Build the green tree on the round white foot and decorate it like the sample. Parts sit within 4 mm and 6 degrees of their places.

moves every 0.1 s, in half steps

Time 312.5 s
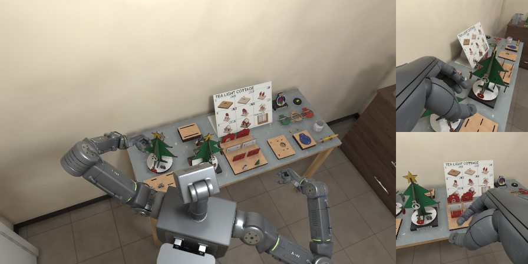C554 R610804412437577509514500599008t512525605i513554606m505537562r492534555l482533550e635805317 L457805447562576480469500405027t513480605i518441606m504441605r490441602l477439592e414722383

B541487528
B549485532
B555484536
B557483538
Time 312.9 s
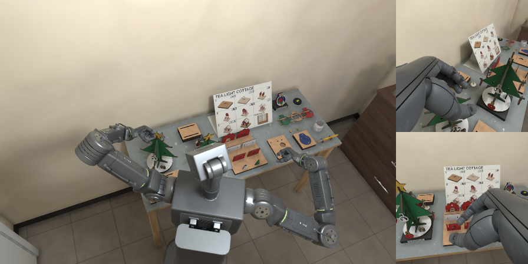C554 R615805443436577503504500600008t512525605i513554606m505537562r492534555l482533550e647805347 L460805463563577486479499402027t513480605i518442606m504441605r490441602l477439592e421722392

B556483538
B553484535
B548486532
B540488527
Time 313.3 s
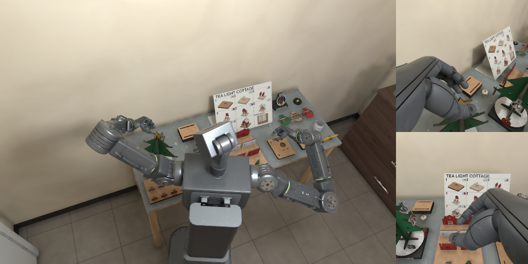C554 R615805473436577496494501600008t512525605i513554606m505537562r492534555l482533550e657805382 L459805477564577492489499401027t513480605i518442606m504441605r490441602l477439592e428722402

B531491520
B520494513
hold
hold
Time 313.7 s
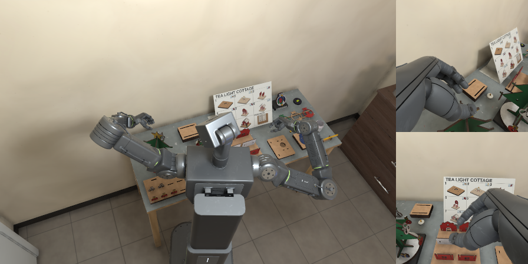C554 R614805483436577494491501600008t512525605i513554606m505537562r492534555l482533550e660805396 L458805482564576494492499400027t513480605i518441606m504441605r490441602l477439592e430722406

hold
hold
hold
hold
